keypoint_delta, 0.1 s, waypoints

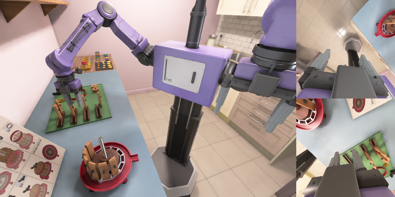R -349 388 525, 0 100 -1, -100 0 1, 40. L 223 201 235, 0 100 0, -81 0 58, 94. Base. Camera 1468, 1 56 83, 100 -2 0

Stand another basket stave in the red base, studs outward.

R441520569497501513499499491 L500500499500500501500500501 B500500500
